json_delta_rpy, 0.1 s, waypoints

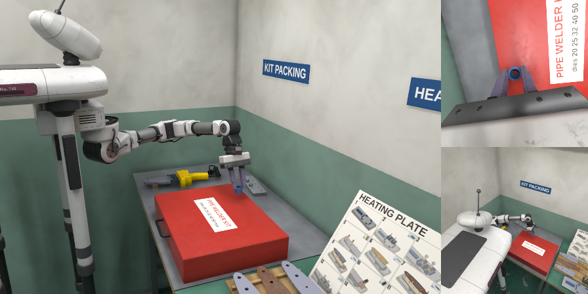R 676 -263 143, -1 -34 -94, -99 10 -2, 27. Base. Camera -6 -1250 676, 49 82 -30, 86 -51 1

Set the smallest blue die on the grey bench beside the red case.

{"arm": {"position": {"x": -46.3, "y": 97.8, "z": 0.0}, "rotation": {"roll": 0.3, "pitch": 0.5, "yaw": -3.5}, "grip": 0.00}, "base": {"forward": -0.2, "left": -0.2, "turn_left": 0.0}}
